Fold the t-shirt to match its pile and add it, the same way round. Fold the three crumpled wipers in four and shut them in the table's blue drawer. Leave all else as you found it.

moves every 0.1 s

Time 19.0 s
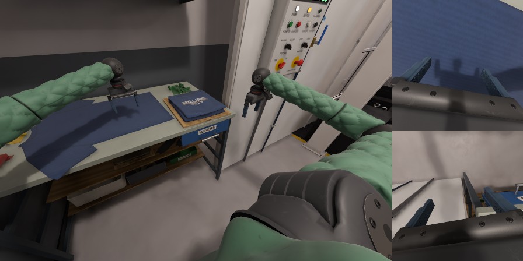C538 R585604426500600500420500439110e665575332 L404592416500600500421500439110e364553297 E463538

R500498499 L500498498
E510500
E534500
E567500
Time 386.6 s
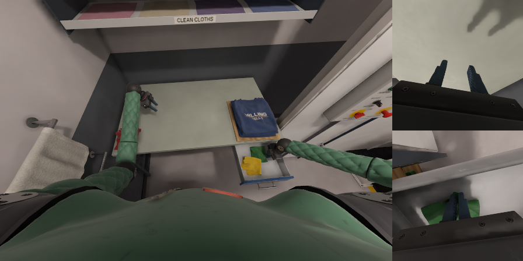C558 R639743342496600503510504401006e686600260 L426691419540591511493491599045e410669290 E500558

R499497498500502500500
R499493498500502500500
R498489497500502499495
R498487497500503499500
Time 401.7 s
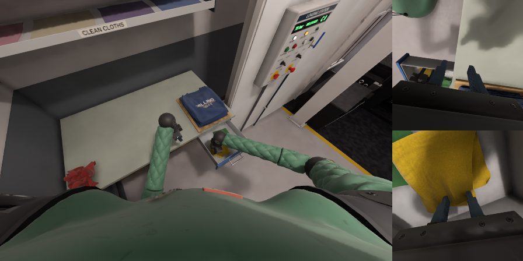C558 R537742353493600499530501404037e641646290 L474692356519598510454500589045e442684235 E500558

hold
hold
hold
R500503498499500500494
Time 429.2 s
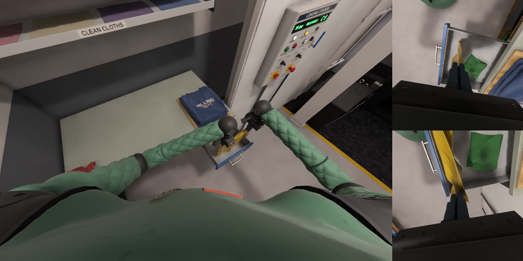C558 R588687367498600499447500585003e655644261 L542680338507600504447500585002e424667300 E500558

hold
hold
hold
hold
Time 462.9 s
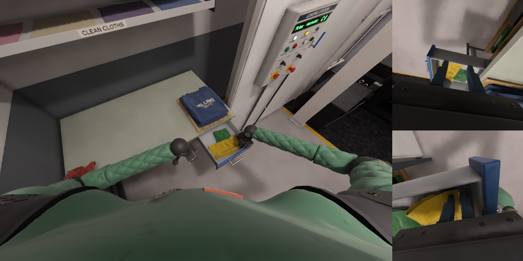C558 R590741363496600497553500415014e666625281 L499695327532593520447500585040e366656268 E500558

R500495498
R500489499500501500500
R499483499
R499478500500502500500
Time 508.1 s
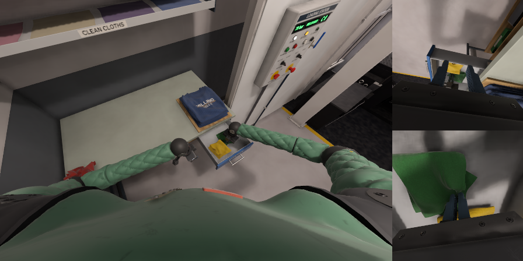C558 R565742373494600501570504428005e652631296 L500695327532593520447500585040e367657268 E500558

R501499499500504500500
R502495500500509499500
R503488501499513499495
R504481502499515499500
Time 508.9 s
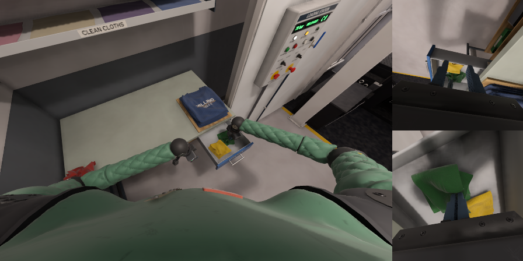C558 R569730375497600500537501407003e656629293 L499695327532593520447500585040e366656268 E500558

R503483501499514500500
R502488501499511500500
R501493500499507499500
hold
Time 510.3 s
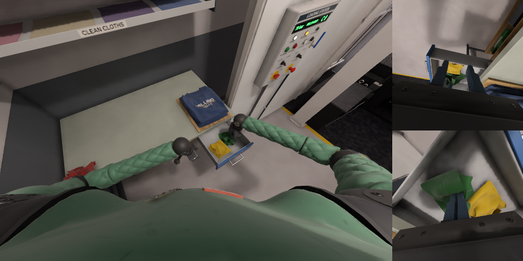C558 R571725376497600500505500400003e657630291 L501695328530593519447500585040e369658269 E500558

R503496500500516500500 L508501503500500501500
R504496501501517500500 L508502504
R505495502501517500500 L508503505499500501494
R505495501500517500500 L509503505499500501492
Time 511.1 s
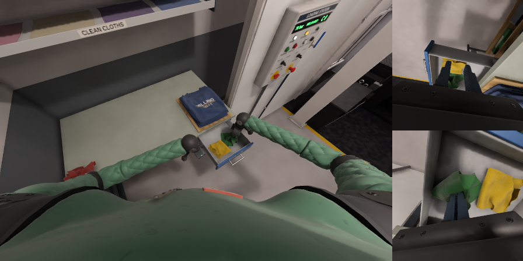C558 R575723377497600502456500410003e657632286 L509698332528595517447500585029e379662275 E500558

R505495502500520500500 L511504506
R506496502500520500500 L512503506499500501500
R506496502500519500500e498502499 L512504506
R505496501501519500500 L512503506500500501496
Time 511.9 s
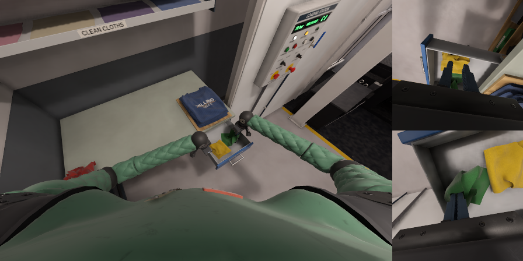C558 R580721379498600503415500447003e657635281 L519703338524596515447500585022e391666281 E500558

R503497501500518499500 L509503505
R503497501500517499500 L509505505500500501500
R503497501500518500500 L509505505500500502500
R504498501500518500500 L511504505500500502496e515501512
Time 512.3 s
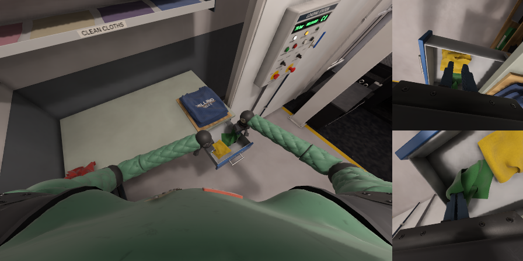C558 R582720380499600503403500475003e656637279 L524706341522597514447499585014e396667284 E500558

R504498501500519500500 L511505505
R504498502501519500500 L511506506500500501500
R504497502501519500500 L511506506500500501500
R504497501500520500500 L511506506500500502497
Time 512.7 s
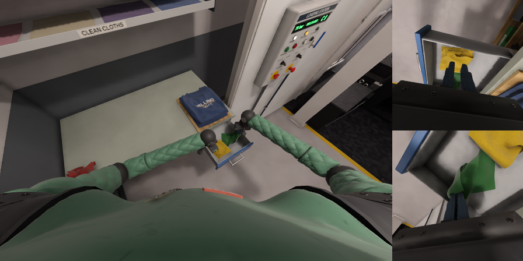C558 R584720381500600504400500502003e654640277 L529708344520597514447499585011e402667287 E500558

R504497501500520500500 L511507506
R504498501500520499500 L512506506501500502500
R504498501500519499500 L511506506
R503498501500519500500 L511506506500500501500
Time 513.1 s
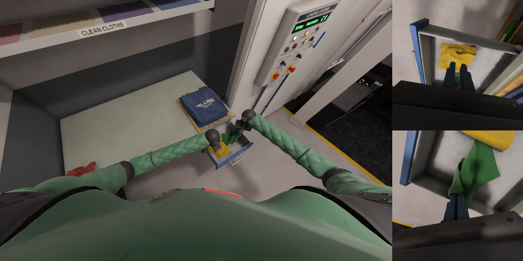C558 R586720382501600503405500530003e652643275 L534712347517597514447497585012e408668290 E500558

R504497501500518500500e494506500 L511506506500500501500
R504497501501518500500e494505501 L510506505500500502497
R503498502501518500500 L510506505
R502498501500518500500 L510505505501500501500
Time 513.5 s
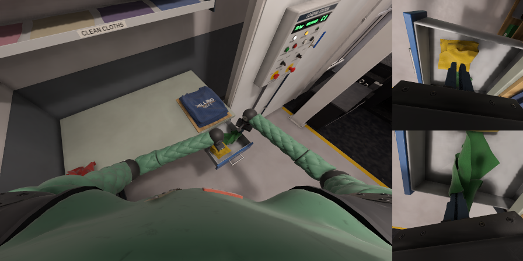C558 R587720383502600503416500554003e650645273 L539715349515598514447496585007e414668292 E500558

R502498500500517500500 L508505504501500501500
R503498500500516499500 L508504503500500502500
R503498501500515499500 L506504503
R502497501500514500500 L506503503501500501493
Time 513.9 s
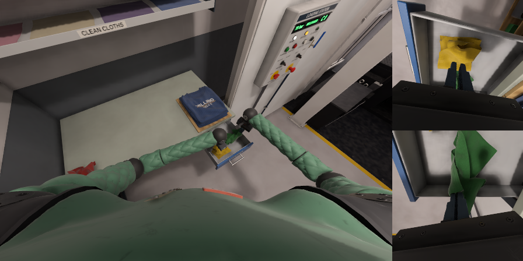C558 R589719383503600502429500570003e647648272 L542717351513598514447495585007e418669294 E500558

R500498500500513500500 L505503503501500501500
R500498499500513500500 L504501502
R500498499501511500500 L502500501500500501500
R501498500501510500500 L501500500
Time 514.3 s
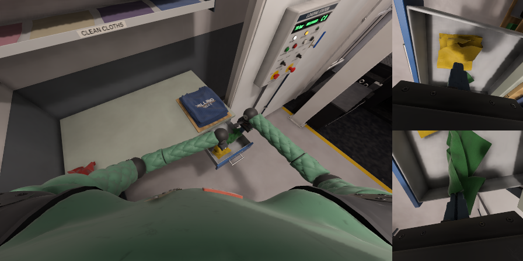C558 R589719384503600502442500582003e645650270 L544719352511598515447493585000e421668295 E500558

hold
hold
hold
hold
R499498499498501503500 L505504501498499501500
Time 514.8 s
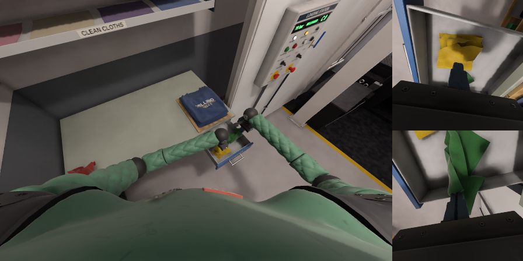C558 R589719384503600502446500584003e644651270 L544719352511598515447493585000e421669295 E500558

R499498499496501506500 L513510502496499502500
R499498499494500509500 L522517504495500503500
R500499499494500510500 L526522505494500503500
R499498499493500511500 L524524505494500503500
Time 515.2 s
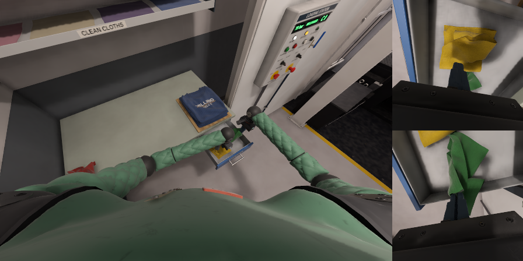C558 R589719384489599494447500585003e643651271 L553727354507600506447498585000e433669298 E500558

R499498499493500512500 L519523503495500503500
R499497500493500512500 L511521501497500503500
R499498499493500511500 L505520500498500502500
R499498499494500509500 L502519499499500501500
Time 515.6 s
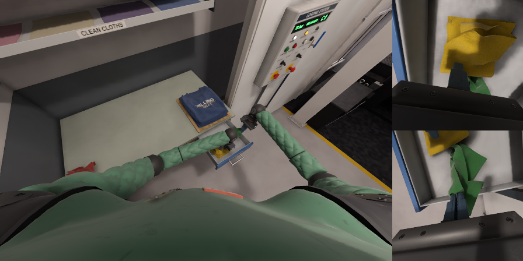C558 R589719384473595483447500585003e641652272 L558737355503600502447500585000e443668299 E500558

R499498499496500507500 L502517499
R499498499497500504500 L501513499500500501500
R499498499499500502500 L500509500
L498504502501500501500
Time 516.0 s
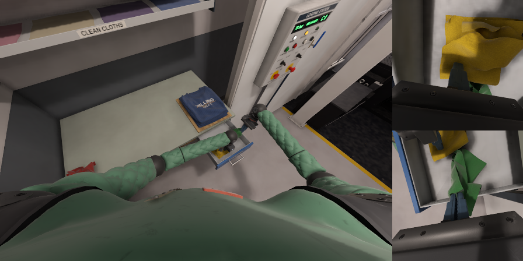C558 R589719384468593480447500585003e640652273 L558743355502600501447500585000e446668298 E500558

L494500505502500502500
L491500508503500502500
R499499499 L489500510504500502500e499495510
L489499511505500503500
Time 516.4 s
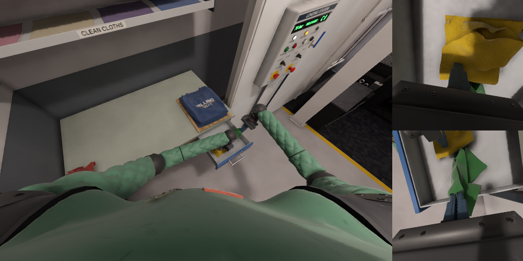C558 R589719384468593480447500585003e640652274 L555742359498600506447494585000e444668300 E500558

L488499512505500503500
L487500512505500503500
L486500513505500503500
L486499513506500504500
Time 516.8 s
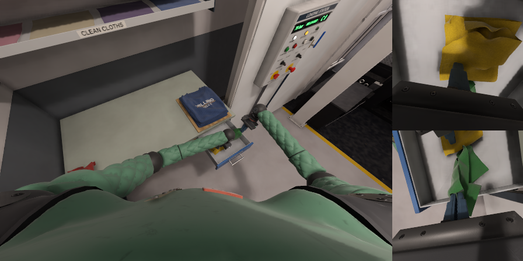C558 R589719384468593480447500585003e641652273 L551742364495599512447487584000e442666302 E500558

L485499514506500504500
L486500514506500504500
R499498499 L486500515506500503500
L486499514506500503500
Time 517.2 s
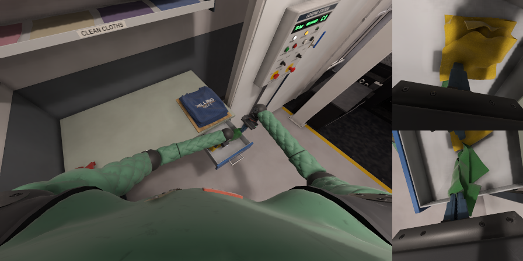C558 R589719384468593480447500585003e641652273 L545742371489597521448477582000e440665305 E500558

L486500514506500503500
L486500513506500504500
L487500512505499504500
L488500511504499503500
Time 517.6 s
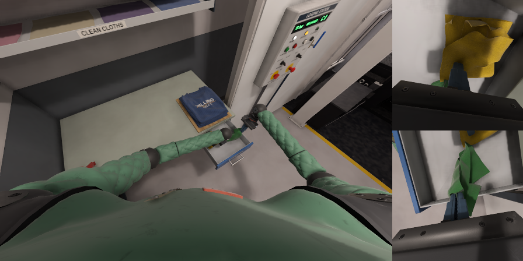C558 R589719384468593480447500585003e641652273 L541742376484595528449468580000e438664307 E500558

L489500510504500502500
L489500509504500502500
L491500507504500502500
L494500504
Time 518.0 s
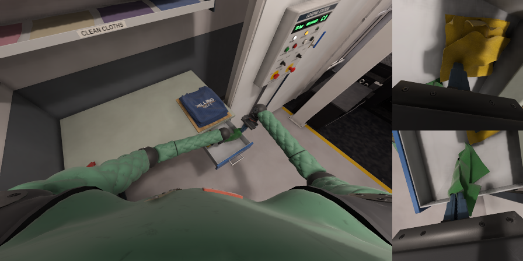C558 R589719384468593480447500585003e641652273 L538742380482593532450463578000e436663308 E500558

hold
hold
hold
L499493498499500499510
L500484496498501497500
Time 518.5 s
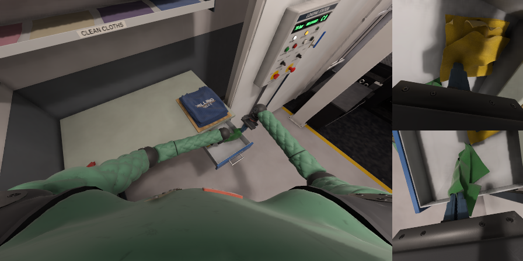C558 R589719384468593480447500585003e641652273 L537741380482593532450463579000e436663308 E500558

L501477494497501495500e492497505
L503474492497501495513
L504476489496501495500
L508479484494501494508
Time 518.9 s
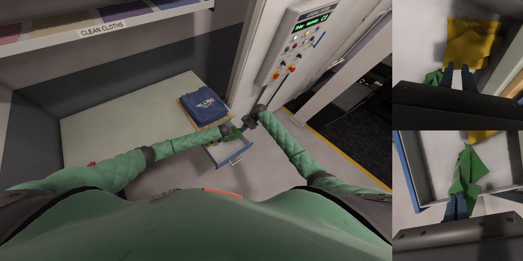C558 R589719383468593480447500585003e641652273 L539731377489595528449470581019e431662308 E500558

L510482478492500493500
L512483475491500492509
L512486474492500492500
L511487476492500493508
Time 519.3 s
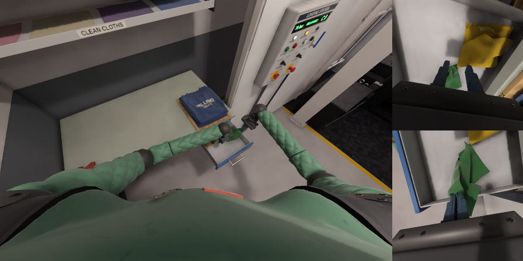C558 R589719384468593480447500585003e641652273 L544725367500599517447486584036e429664304 E500558

L508491480493500494500
L506493486494500495500
hold
L501497497
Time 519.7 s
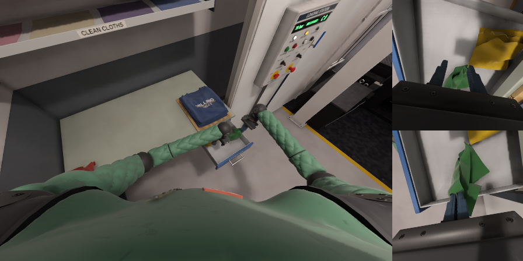C558 R589719384468593480447500585003e641652273 L547722362506599509446496584044e429666302 E500558

L499499499500500499500
hold
L499499499
hold
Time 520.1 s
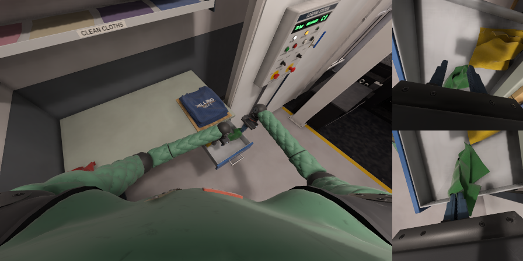C558 R589719384468593480447500585003e641652273 L547722361507599509446497584044e429666301 E500558

hold
R498493498501500499500 L496493496501500498503
R496485497501500497500e504496504 L492487493502500495504
R492474495502500496500e507494503 L487480490502501493500
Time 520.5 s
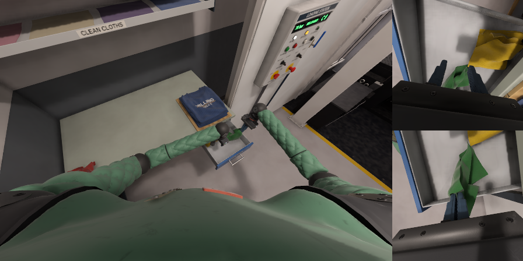C558 R588715383471594481446500584003e642651273 L545719359512599510446498584048e425667300 E500558

R489466493502500496500 L484476488503501492504
R488460492503500496500 L483475487503500492500
R488456491503500496500 L483478486503500491504
R488457492503500496500 L485483487504500491500e473499488
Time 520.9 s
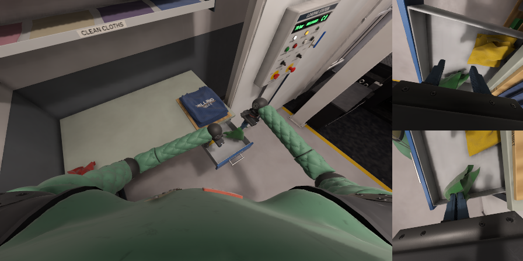C558 R584701380476596485446499584003e647648272 L539711355522597514447500585054e413667294 E500558

R488459492502500495500 L486486489505500492504
R487461493502500495500 L486488489505500492500
R487462492503500495500 L485488488505500492505
R487459492503500495500e505492511 L485488488506500491500
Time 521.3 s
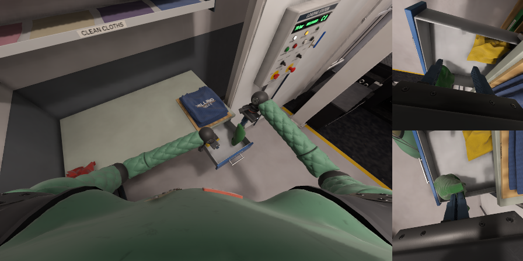C558 R579683377484598490446500584003e649646273 L533705350534591522447500585063e401667287 E500558

R486457491503500495500e514480517 L486489487506500491504
R486457491503500495500e521469523 L486490488505500491500
R487458491503500495500e520467524 L486491489505500491504
R487459492503501495500e518468525 L487491490505500491500
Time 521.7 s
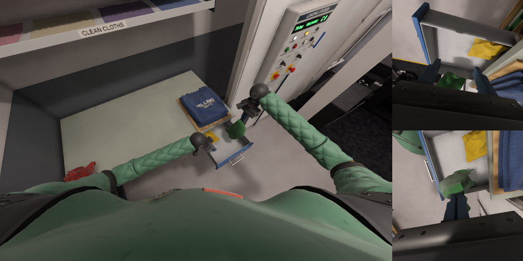C558 R574666374491599495446500584003e657635280 L528701346546584529447500585071e390667278 E500558

R487462492503501495500e513473524 L488492490505500492504
R489467492503500496500e509477521 L490494492505500493500
R490472493502500496500e507478520 L492494492505500493505
R493479495502500496500e505481517 L494495495504500494500
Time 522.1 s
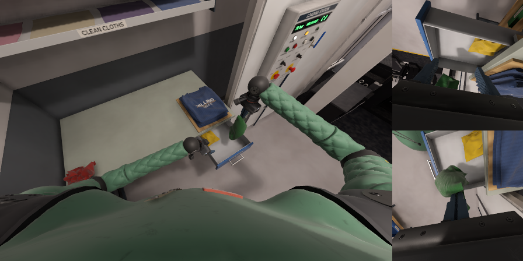C558 R570653371498600499447500585003e663624288 L524699343554577534447500585080e382665270 E500558

R495486497502500497500e503486514 L496497496503500495500
Re501494507 L497498498502500497500
R499497499
hold
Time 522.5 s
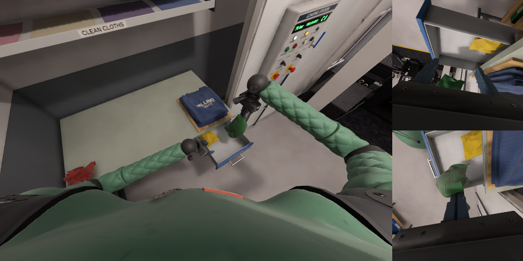C558 R569651371500600500447500585003e664620291 L524698342556574536447500585080e380665267 E500558

hold
hold
hold
R498498498
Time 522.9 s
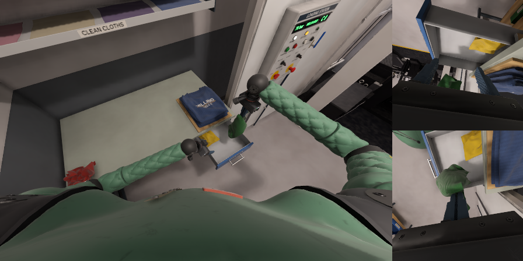C558 R569651371500600500447500585003e664620291 L523698342556574536447500585080e380665267 E500558

hold
hold
hold
R499498499
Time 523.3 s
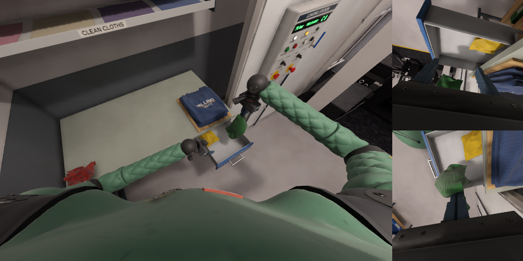C558 R569651371500600500447500585003e664620291 L524698342556575536447500585080e380665267 E500558

hold
hold
hold
hold
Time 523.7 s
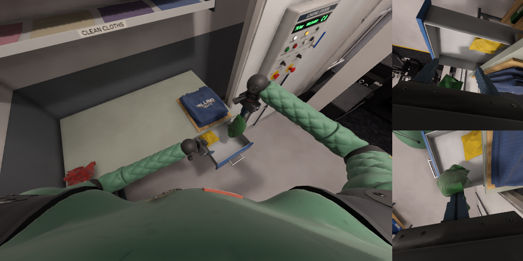C558 R569651371500600500447500585003e664620291 L524698342556575536447500585080e380665267 E500558

hold
hold
hold
hold
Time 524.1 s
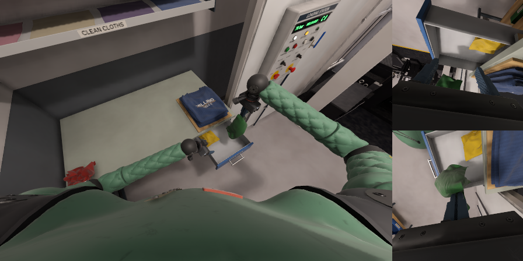C558 R569651371500600500447500585003e664620291 L524698342556575536447500585080e380665267 E500558

hold
hold
hold
hold
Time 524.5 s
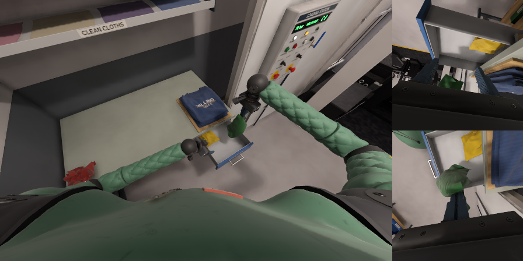C558 R569651371500600500447500585003e664620291 L524698342556575536447500585080e380665267 E500558

hold
hold
hold
hold
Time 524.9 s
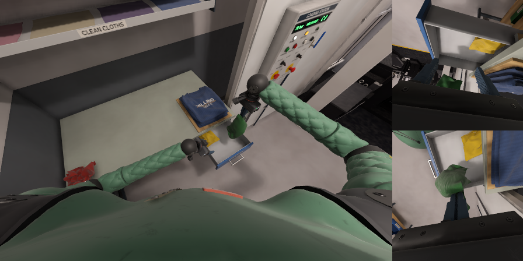C558 R569651371500600500447500585003e664620291 L524698342556575536447500585080e380665267 E500558

hold
hold
hold
hold
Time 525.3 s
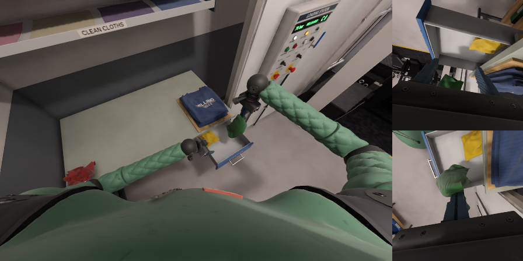C558 R569651371500600500447500585003e664620291 L524698342556575536447500585080e380665267 E500558

hold
hold
hold
hold
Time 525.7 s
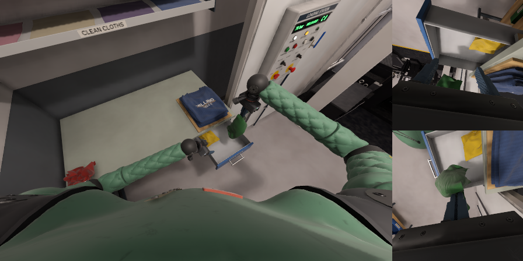C558 R569651371500600500447500585003e664620291 L524698342556575536447500585080e380665267 E500558

hold
hold
hold
hold
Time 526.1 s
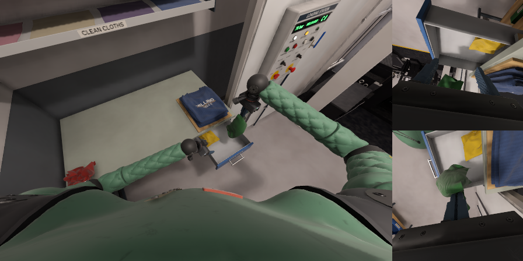C558 R569651371500600500447500585003e664620291 L524698342556575536447500585080e380665267 E500558

hold
hold
hold
hold
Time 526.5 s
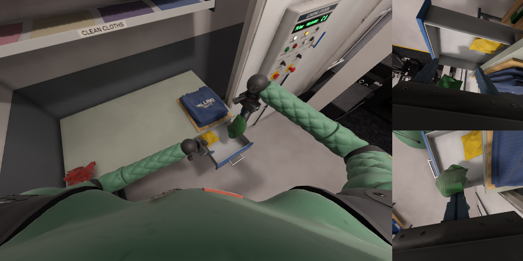C558 R569651371500600500447500585003e664620291 L524698342556575536447500585080e380665267 E500558

hold
hold
hold
R499499499500496500500
R499499499500492500500
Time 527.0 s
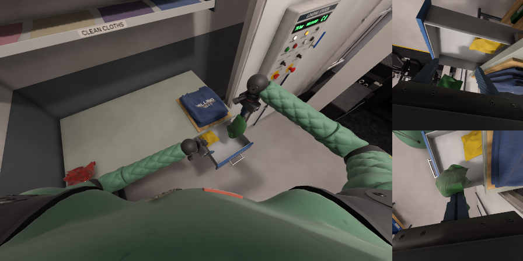C558 R569651371500600500445500584003e664620291 L524698342556575536447500585080e380665267 E500558

R498500498500490500500
R498500498500489500500 L499498499
R498501499500488500500 L499497499
R498501499500486500500 L499496499500500500503
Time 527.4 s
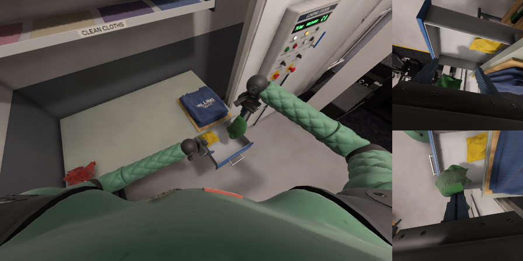C558 R569652371500600500433500574003e665618292 L523698342556574536447500585080e380665267 E500558

R498502498500485500500 L499496499
R498502498500485500500 L499496499
R497503498500483500500 L499496499
R497504498500482500500 L500496499
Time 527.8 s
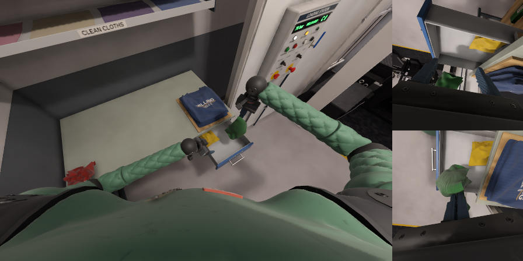C558 R568653370500600500420500560003e665617292 L523697342556575536447500585083e379665267 E500558

R497505498500482500500 L500496499
R498504498501482500500 L499495499
R497504497501481500500 L499495499
R497504497500481500500 L499495499
